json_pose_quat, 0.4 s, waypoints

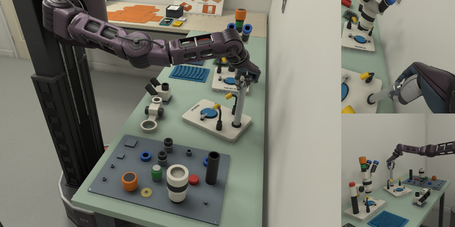R 684 -76 186, 0 0 -100, 70 71 0, 11, tips 14 22 104, 13 53 106, 5 37 59, -8 34 53, -18 34 48. Base. Camera 672 -918 651, -23 78 -59, 96 28 0
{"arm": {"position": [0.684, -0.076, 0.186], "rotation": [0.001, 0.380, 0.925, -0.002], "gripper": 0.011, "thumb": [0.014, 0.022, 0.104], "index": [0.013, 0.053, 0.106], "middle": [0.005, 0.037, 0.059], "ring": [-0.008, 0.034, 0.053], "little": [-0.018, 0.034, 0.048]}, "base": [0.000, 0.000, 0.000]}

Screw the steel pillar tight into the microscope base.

{"arm": {"position": [0.683, -0.076, 0.186], "rotation": [0.002, 0.385, 0.923, -0.003], "gripper": 0.016, "thumb": [0.005, 0.019, 0.104], "index": [0.020, 0.057, 0.106], "ring": [-0.008, 0.034, 0.052]}}
